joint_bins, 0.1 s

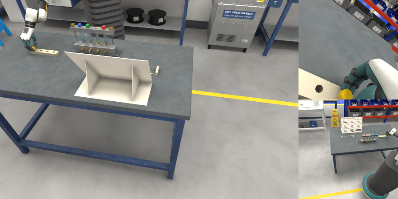R joints -1 53 71 28 -49 46, 384 -674 888, 0 0 -100, 65 -76 0, 17, tips 15 30 124, 24 62 125, 6 62 125, -10 40 64, -21 39 57. Torso joints 448. Base. Camera 1889 -591 1663, -61 35 -71, 49 87 1

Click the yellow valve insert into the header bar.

126 131 131 130 126 130 4 128 128 128 128 128 128 128 127 127 128 128 127 128 128 128 128 128 128 128
